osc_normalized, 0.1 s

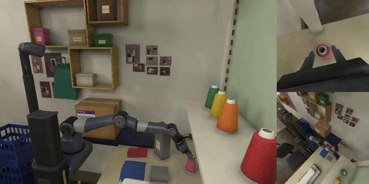R 124 -821 116, 4 -59 -81, -100 -8 1, 56. Camera -844 -664 807, 95 19 -26, 20 -98 0

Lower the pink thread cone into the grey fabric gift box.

[-0.002, -0.002, -0.004, 0.000, 0.000, 0.000, -0.01]
